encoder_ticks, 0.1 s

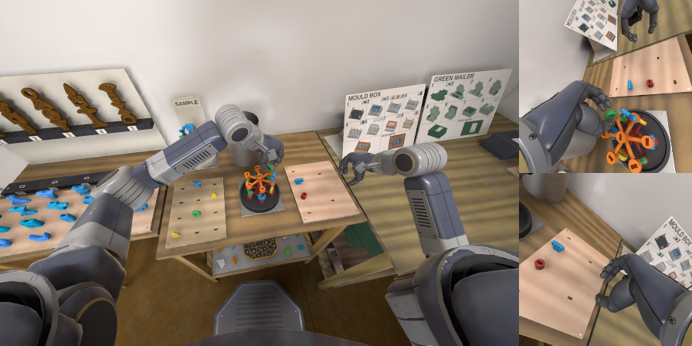R joints 79 47 -66 112 49 -86 4, 454 -329 113, 0 0 -100, 99 13 0, 33, tips 15 23 124, 24 71 125, 7 71 125, -10 40 66, -21 39 60. L joints 16 69 -69 91 59 -74 15, 493 -62 149, -1 0 -100, -61 79 0, 21, tips 15 -29 124, 24 -64 125, 7 -64 125, -10 -40 65, -21 -39 58. Torso joints 640. Base. Head -3 52. Camera 109 -5 594, 62 -3 -79, -5 -100 0
2946,2583,1302,3323,2609,1074,2093,33,15,23,124,24,71,125,7,71,125,-10,40,66,-21,39,60,2225,2838,1266,3078,2722,1203,2213,21,15,-29,124,24,-64,125,7,-64,125,-10,-40,65,-21,-39,58,640,0,0,2048,2014,2636

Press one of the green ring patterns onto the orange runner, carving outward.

2946,2583,1302,3325,2608,1074,2094,33,15,23,124,24,71,125,7,71,125,-10,40,66,-21,39,60,2249,2845,1276,3120,2715,1170,2256,21,15,-28,124,24,-65,125,8,-64,125,-10,-41,65,-21,-39,59,640,0,0,2048,2014,2635
